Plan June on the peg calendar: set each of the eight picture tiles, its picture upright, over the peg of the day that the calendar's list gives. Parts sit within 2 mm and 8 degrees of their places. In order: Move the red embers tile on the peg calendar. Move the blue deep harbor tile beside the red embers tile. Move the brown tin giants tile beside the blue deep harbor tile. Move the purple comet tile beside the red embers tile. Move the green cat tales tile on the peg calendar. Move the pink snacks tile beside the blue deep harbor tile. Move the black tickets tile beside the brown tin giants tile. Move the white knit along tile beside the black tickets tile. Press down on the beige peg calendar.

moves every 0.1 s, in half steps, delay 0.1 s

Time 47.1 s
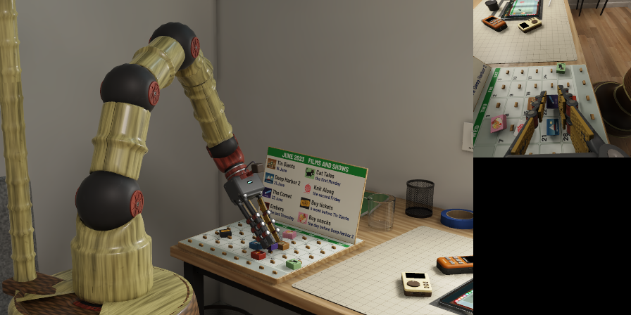C515 R519679724545576454428499430024e460550687

R499512498
R499510498503500501500
R501506497
hold
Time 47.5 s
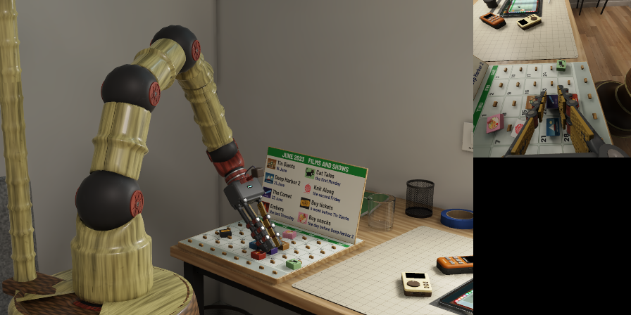C515 R519682723544577454428499430024e461552688

hold
R501498497500500500510
R501498497500500500508
hold
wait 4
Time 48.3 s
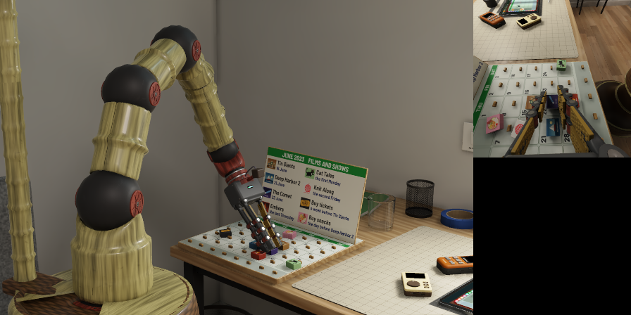C515 R519682723544577454428499430024e461552688

hold
hold
R499496498
hold
hold
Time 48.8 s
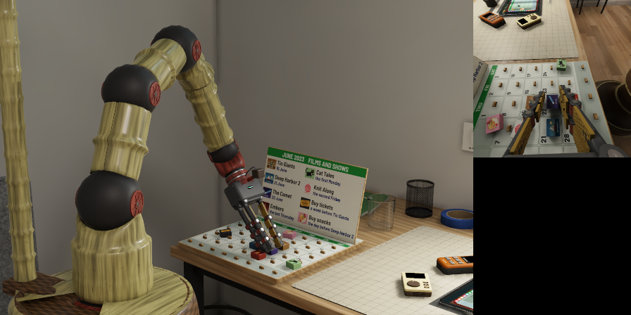C515 R519682723544577454428499430032e461552688

hold
R501478497
R502460495
R505452487500502500500
R510464473500504500500
